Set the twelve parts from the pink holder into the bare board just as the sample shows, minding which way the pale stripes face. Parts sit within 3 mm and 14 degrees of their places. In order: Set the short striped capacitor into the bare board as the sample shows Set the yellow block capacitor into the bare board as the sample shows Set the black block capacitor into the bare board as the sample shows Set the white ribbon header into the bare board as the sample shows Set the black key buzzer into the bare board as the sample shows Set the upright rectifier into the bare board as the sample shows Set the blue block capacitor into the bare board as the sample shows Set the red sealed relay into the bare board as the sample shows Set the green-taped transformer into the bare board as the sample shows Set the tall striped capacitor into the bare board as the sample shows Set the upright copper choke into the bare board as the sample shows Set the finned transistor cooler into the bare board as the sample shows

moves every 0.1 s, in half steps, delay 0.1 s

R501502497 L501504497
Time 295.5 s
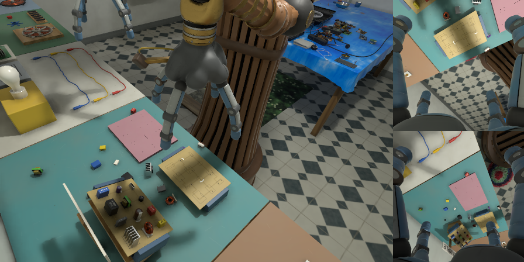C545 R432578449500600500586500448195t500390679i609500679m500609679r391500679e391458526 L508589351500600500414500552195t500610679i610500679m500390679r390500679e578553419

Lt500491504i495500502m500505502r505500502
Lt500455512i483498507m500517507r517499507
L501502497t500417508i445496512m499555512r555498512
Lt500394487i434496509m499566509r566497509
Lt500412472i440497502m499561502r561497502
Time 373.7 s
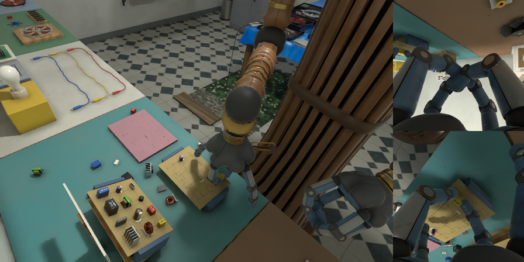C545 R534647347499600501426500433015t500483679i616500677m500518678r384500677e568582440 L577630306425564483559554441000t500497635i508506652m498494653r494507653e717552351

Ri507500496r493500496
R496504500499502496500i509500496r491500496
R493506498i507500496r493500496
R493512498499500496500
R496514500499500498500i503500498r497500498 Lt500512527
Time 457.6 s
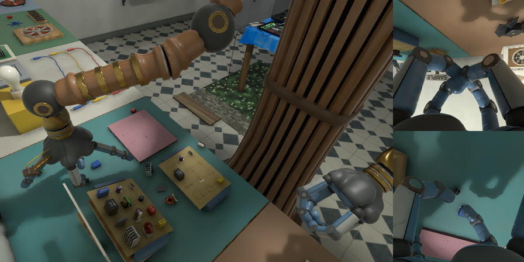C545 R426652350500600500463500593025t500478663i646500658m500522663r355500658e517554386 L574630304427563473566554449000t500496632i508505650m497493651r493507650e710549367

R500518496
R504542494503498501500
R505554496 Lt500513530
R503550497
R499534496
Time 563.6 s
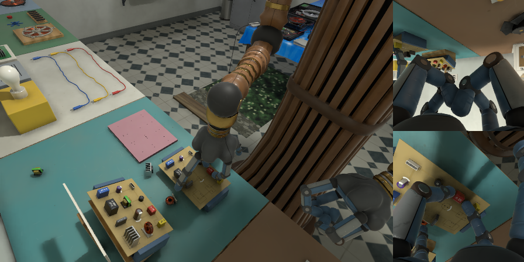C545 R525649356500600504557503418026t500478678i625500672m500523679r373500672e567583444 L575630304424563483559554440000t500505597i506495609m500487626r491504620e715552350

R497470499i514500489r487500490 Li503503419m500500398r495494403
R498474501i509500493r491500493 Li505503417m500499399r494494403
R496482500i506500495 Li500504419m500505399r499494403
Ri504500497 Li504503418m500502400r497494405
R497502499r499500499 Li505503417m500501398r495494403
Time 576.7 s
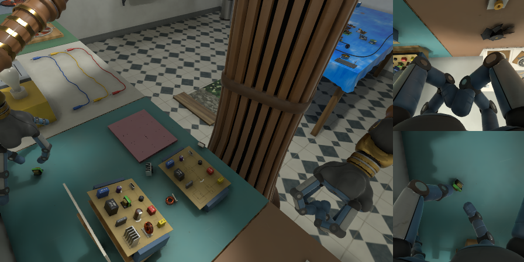C545 R387645356499600500599501510035t500473679i646500657m500527679r354500658e423539446 L573629303438563454578554469000t500505597i506495609m500487626r491504620e691547399

R500532500 Lm500500399r497494405
R499540498 Li502505417m500505399r495494403
R499538498 Li504503420m500502400r494494404
R503532501 Li502504417m500501398r499494403
R504526500 Li506503417m500500399r497494405
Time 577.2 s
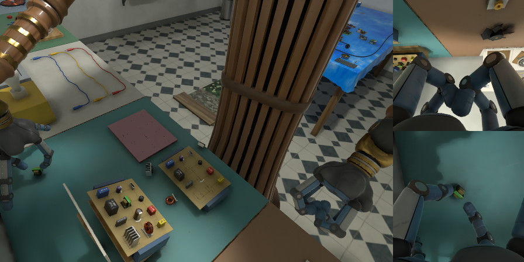C545 R386653355501600500599499511035t500473679i646500657m500527679r354500658e425542443 L573629303438563454578554469000t500505597i506495609m500487626r491504620e691547399

R504514500 Li500504419m500505399r495494403
Li504504418m500502400r494494404
Li505503418m500501398r499494403
Li502505419m500500399r497494405
Rt500502500m500498500 Li502504418m500505399r495494403
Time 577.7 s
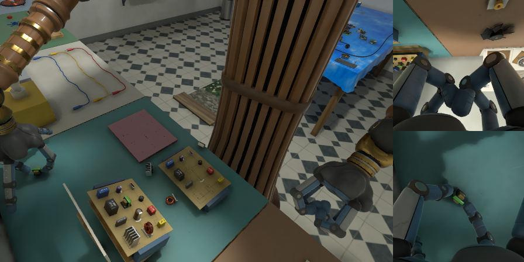C545 R386656355500600500599500511035t500473679i646500657m500527679r354500658e426543442 L573629303438563454578554469000t500505597i506495609m500487626r491504620e691547399

Rt500505500m500494500 Li503503420m500502400r494494404
Rt500505500 Li504505419m500501398r499494403
Rt500505500m500494500 Li505504419m500500399r497494405
Rt500505500m500494499 Li503504420m500505399r495494403
Rt500505500m500494499 Lm500502400r494494404
Rt500502499i499500501m500496498 Li505504419m500501398r499494404
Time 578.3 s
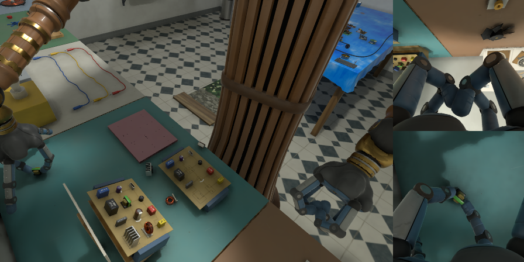C545 R386656355500600500599500511022t500480679i646500657m500521680r354500658e426543442 L573629303438563454578554469000t500505597i506495609m500487626r491504620e691547399

Rt500504496i496500504m500491495r504500504 Lt500503564i506503418m500500399r497494405
Rt500507495i493500506m500487493r508500506 Lt500504565i504504419m500505399r495494403
Rt500508495i492500506r508500506 Lt500503564i502504417m500502400r494494404
Rt500508496i492500506r508500506 Lt500503565m500501398r499494403
Ri492500506r508500506 Lt500503564i504505419m500500399r497494405
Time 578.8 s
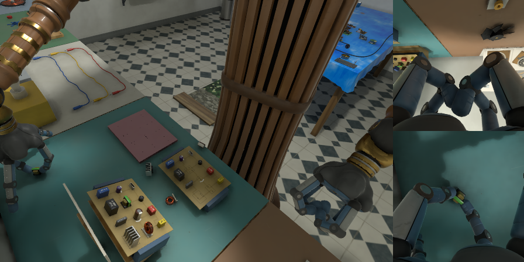C545 R386656355500600500599500511019t500480678i639500663m500519679r362500664e426543442 L573629303438563454578554469000t500505597i506495609m500487626r491504620e691547399

Ri492500505r508500505 Lt500503565m500505399r495494403
Ri492500505r508500505 Lt500503564i503505417m500502400r494494404
Ri492500505r508500505 Lt500504565i504504420m500501399r499494404
R503492501i492500505r508500505 Li502504418m500500399r497494405
R503474501i491500505r509500505 Li506503418m500505399r495494403
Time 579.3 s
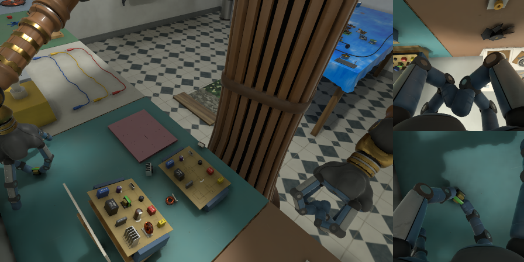C545 R386656355500600500599500511019t500480678i627500671m500519679r373500671e426543442 L573629303438563454578554469000t500505597i506495609m500487626r491504620e691547399

R504466500e488484513 Li500504419m500502400r494494404
R504480500 Li504504418m500501399r499494404
Ri497500501r503500501 Lt500503564i505503418m500500399r497494405
Lt500503565i502505420m500505399r495494403
R504500500i497500501r502500501 Lt500503564i502504418m500502400r494494404
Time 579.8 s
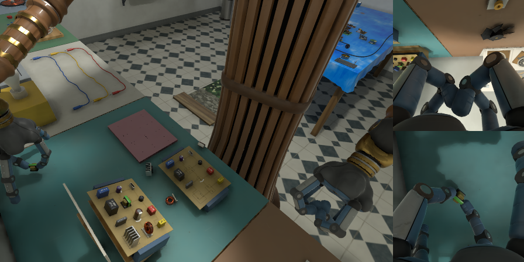C545 R386651355500600500599500511019t500480678i618500676m500519679r382500676e424541443 L573629303438563454578554469000t500505597i506495609m500487626r491504620e691547399

Lt500503565i503503420m500501399r499494404 B499502498
Li504505420m500500399r497494405 B494508488
Li505504419m500505399r495494403 B487519472
Lt500503564i503504421m500502400r494494404 B479530457
Lt500503565i504504420m500501399r499494404 B474539446
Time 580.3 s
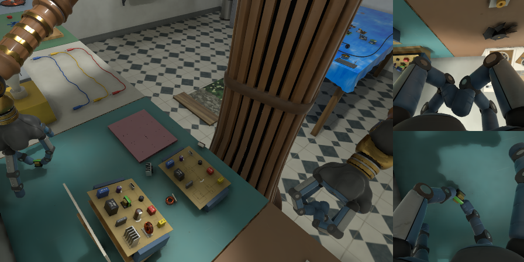C545 R387652363501600500600499507019t500480678i616500677m500519679r384500677e430541450 L572629303436564457577554465000t500505597i506495609m500487626r491504620e695546394

Lt500503564i505504419m500500399r497494405 B470545438
Lt500503565i506503418m500505399r495494403 B469548434
Lt500503564i504504420m500502400r494494404 B469547434
Lt500503565i502504418m500501399r499494404 B472544438
Lt500503564i503503420m500500399r497494405 B475539446
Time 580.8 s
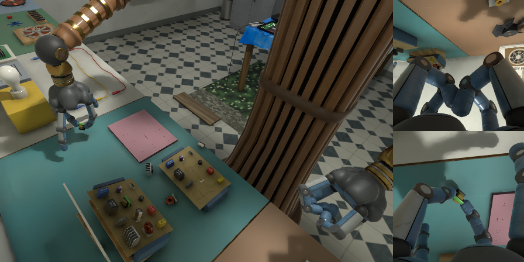C545 R410650406499600500599501483019t500480678i616500677m500519679r384500677e468541480 L576629304427563473566555448000t500505597i506495609m500487626r491504620e712547365

Lt500503565i504503420m500505399r495494403 B479532459
Lt500503564i505503418m500502400r494494404 B487519473
R471526509501500497500 Lt500503565i506503418m500501399r499494404 B497506488
Lt500503564i500504419m500500399r497494405
Lt500503565i502504418m500505399r495494403
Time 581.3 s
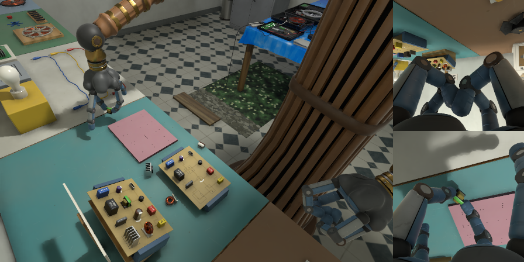C545 R425651427500600499596500471019t500480678i616500677m500519679r384500677e492541487 L575630304424563483559554440000t500505597i506495609m500487626r491504620e714553350

R499500503 Lt500503564i502504417m500502400r494494404
Lt500503565i504505420m500501399r499494404
Lt500503564i505505419m500500399r497494405
Lt500503565i503505417m500505399r495494403
Lt500503564i504503420m500502400r494494404
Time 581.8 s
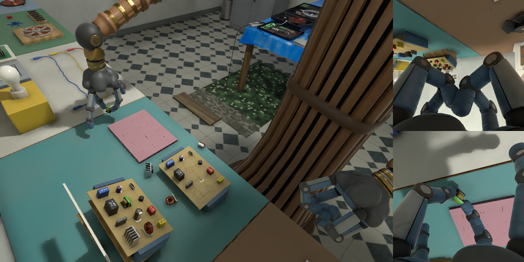C545 R425650428500600499596500471019t500480678i616500677m500519679r384500677e491541488 L575629305424563483559554440000t500505597i506495609m500487626r491504620e715552350

Lt500503565i502504418m500501399r499494404
Lt500503564i506503418m500500399r497494405
R500502496 L499502498t500503565i500504419m500505399r495494403
R520492479500504500500 L499502498t500503564i502504418m500502400r494494404
R540484461500508500500 Lt500503565i502504417m500501399r499494404
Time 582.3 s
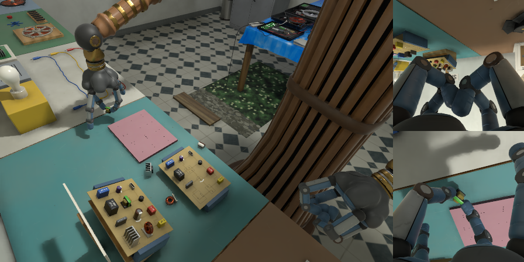C545 R424651428500600500596500471019t500480678i616500677m500519679r384500677e491541488 L574629305424563483559554440000t500505597i506495609m500487626r491504620e715552350

R558476445500512500500 Lt500503564i501505419m500500399r497494405
R573472433502514499500 Lt500503565i502504418m500505399r495494403
R581472427502516499500 Lt500503564i503505418m500502400r494494404
R583478422499516498500 Lt500503565i504503420m500501399r499494404
R585484422499516498500e532524515 Lt500503564i505503418m500500399r497494405
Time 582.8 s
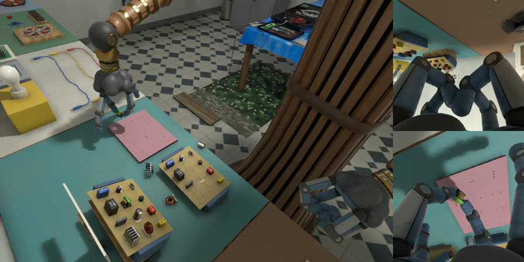C545 R443643413499600500591501459019t500480678i615500677m500519679r384500677e497545491 L574629305424563483559554440000t500505597i506495609m500487626r491504620e715552350

R587490421501516497500 Lt500503565i503504421m500505399r495494403
R587496421501516497500 Lt500503564i504503420m500502400r494494404
R587502421501516497500 Lt500503565i502504417m500501399r499494404
R585506422499516498500 Lt500503564i501505420m500500399r497494405
R587506421500516500500 Lt500503565i502504418m500505399r495494403
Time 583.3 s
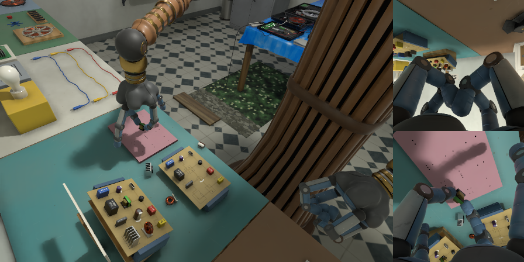C545 R468639392500600500584500445019t500480678i615500677m500519679r384500677e502554484 L574629305424563483559554440000t500505597i506495609m500487626r491504620e715552350

R587508421500516500500 Lt500503564i503505418m500502400r494494404
R585510422500516500500 Lt500503565i504503420m500501399r499494404
R586512423502514499500 Lt500503564i505503418m500500399r497494405
R582516425499514498500 Lt500503565i503504421m500505399r495494403
R571518434499514498500 Lt500503564i504503420m500502400r494494404
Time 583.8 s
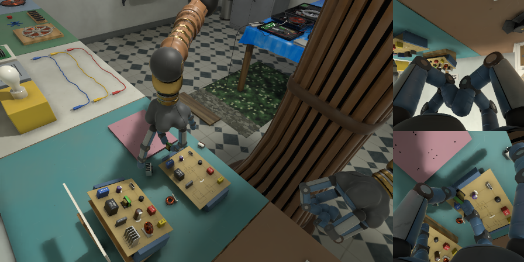C545 R493640371500600500574500433019t500480678i615500677m500519679r384500677e510563469 L574629305424563483559554440000t500505597i506495609m500487626r491504620e715552350

R559520447500510500500 Lt500503565i502504417m500501399r499494404
R536528465500506500500 Lt500503564i501505420m500500399r497494405
R517532483498504501500 Lt500503565i502504418m500505399r495494403
R502522493 Lt500503564i503505418m500502400r494494404
Lt500503565i504503420m500501399r499494404
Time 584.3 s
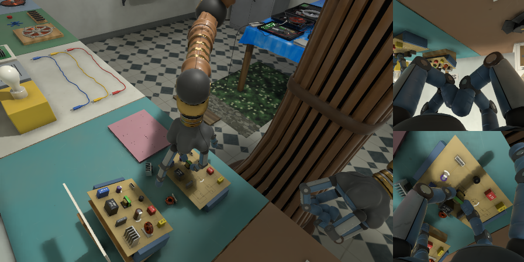C545 R508646359500600500567500426019t500480678i615500677m500519679r384500677e517568458 L574629305424563483559554440000t500505597i506495609m500487626r491504620e715552350

R496506500 Lt500503564i505503418m500500399r497494405
Lt500503565i503504421m500505399r495494403
R497506499 Lt500503564i504503420m500502400r494494404
R497508499499498498500 Lt500503565i502504418m500501399r499494404
R498512501 Lt500503564i501505420m500500399r497494405
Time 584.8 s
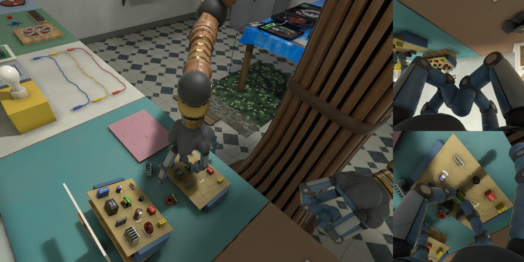C545 R508647358500600499567499426019t500480678i615500677m500519679r384500677e517568459 L574629305424563483559554440000t500505597i506495609m500487626r491504620e715552350

R496512501497500499500 Lt500503565i502504418m500505399r495494403
R496510500 Lt500503564i503505418m500502400r494494404
R495508498 Lt500503565i504503420m500501399r499494404
R495510498 Lt500503564i502504418m500500399r497494405
R495512498 Lt500503565i506503418m500505399r495494403
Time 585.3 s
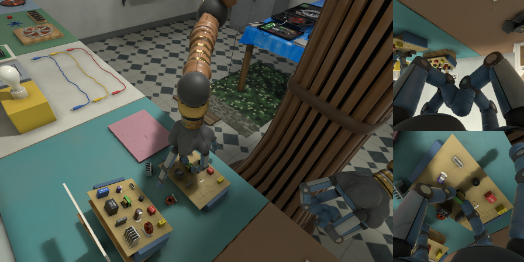C545 R508648359501600498568498426019t500480678i615500677m500519679r384500677e518569460 L574629305424563483559554440000t500505597i506495609m500487626r491504620e715552350

R495514498 Lt500503564i500504420m500502400r494494404
Lt500503565i503503421m500501399r499494404
Lt500503564i504505420m500500399r497494405
Lt500503565i505504419m500505399r495494403
Lt500503564i500504420m500502400r494494404
Lt500503565i505504419m500501399r499494404
R496506500 Lt500503564i505503418m500500399r497494405
R496500500 Lt500503565i502505420m500505399r495494403
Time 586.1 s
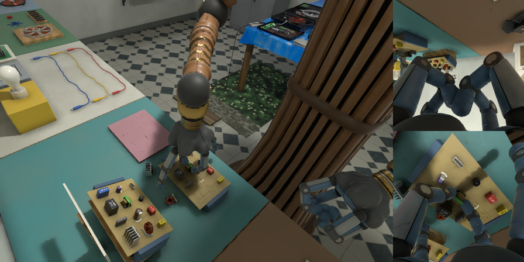C545 R508648359501600498568498426019t500480678i615500677m501519679r384500677e518569459 L574629305424563483559554440000t500505597i506495609m500487626r491504620e714552350

Lt500503564i502504418m500502400r494494404
Lt500503565i503505418m500501399r499494404
Lt500503564i504503420m500500399r497494405
Lt500503565i502504418m500505399r495494403
Lt500503564i506503418m500502400r494494404
Lt500503565i500504420m500501399r499494404
R495506498 Lt500503564i503503421m500499399r497494405
R490508497 Lt500503565i504503420m500505399r495494403
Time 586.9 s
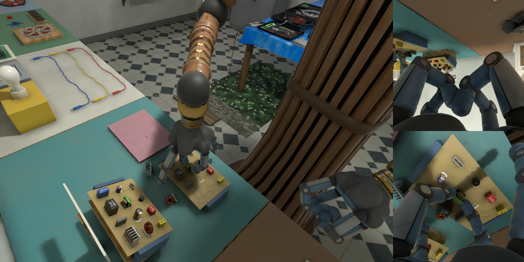C545 R508648359501600498568498426019t500480678i615500677m500519679r384500677e518569460 L574629305424563483559554440000t500505597i506495609m500487626r491504620e715552350

Lt500503564i505503418m500502400r494494404
R493506498 Lt500503565i506503418m500501399r499494404
Lt500503564i500504420m500499399r497494405
Lt500503565i503503421m500505399r495494403
R496506500 Lt500503564i504503420m500502400r494494404
Lt500503565i505503418m500501399r499494404
R499502498 Lt500503564i506503418m500499399r497494405
R501502497500502500500 Lt500503565i500504420m500505399r495494403
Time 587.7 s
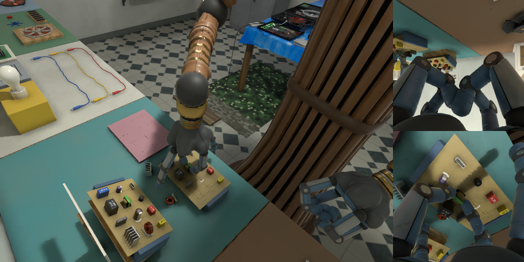C545 R507648359501600498568498426019t500480678i615500677m500519679r384500677e518569460 L574629305424563483559554440000t500505597i506495608m500487626r491504620e715552350

R497506499 Lt500503564i503503421m500502400r494494404
R495508498 Lt500503565i504503420m500501399r499494404
R497508497 Lt500503564i505503418m500500399r497494405
R497510497 Lt500503565i506503418m500505399r495494403
R496514500 Lt500503564i500504420m500502400r494494404
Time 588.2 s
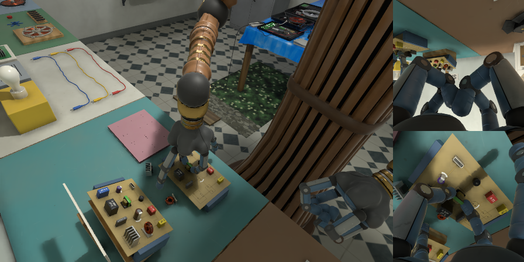C545 R508648359501600498567498426019t500480678i615500677m500519679r384500677e518569460 L574629305424563483559554440000t500505597i506495608m500487626r491504620e715552350

R496512500 Lt500503565i503503421m500500399r499494404
Lt500503564i504503420r497494405
Lt500503565i505503418m500505399r495494403
Lt500503564i502504419m500502400r494494404
Lt500503565i502504418m500500399r499494404
R495506498t500504498m499494497 Lt500503564i504505420r497494405
